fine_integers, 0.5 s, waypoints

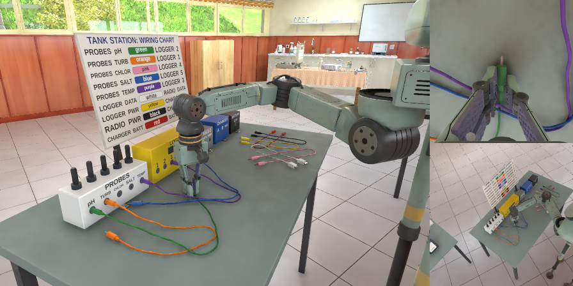R 690 110 19, 0 0 -100, -51 -86 0, 12. Base. Camera 275 750 436, 44 -83 -34, -89 -47 0
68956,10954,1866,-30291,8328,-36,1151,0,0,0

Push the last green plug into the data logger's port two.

69946,10072,6868,-30682,6915,51,16,5,1,1
